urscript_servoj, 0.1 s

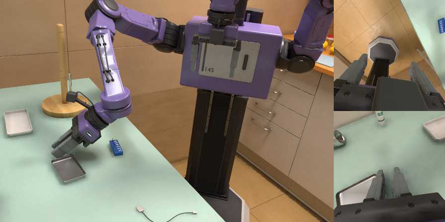R joints 121 38 34 94 39 86 96, 611 -400 21, 38 -66 -65, -87 -50 0, 22. L joints 151 4 57 84 4 -100 87, 423 -33 253, 0 0 -100, 0 -100 0, 94. Torso joints 667. Camera 1234 15 525, -87 -17 -46, -24 97 8
servoj([2.1151, 0.6546, 0.5920, 1.6479, 0.6838, 1.5061, 1.6726]) # right
rq_move(194) # right
servoj([2.6283, 0.0636, 0.9979, 1.4639, 0.0716, -1.7377, 1.5203]) # left
rq_move(0) # left
set_torso([0.667])

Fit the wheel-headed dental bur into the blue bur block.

servoj([2.0944, 0.6263, 0.6090, 1.6146, 0.6986, 1.5082, 1.6667]) # right
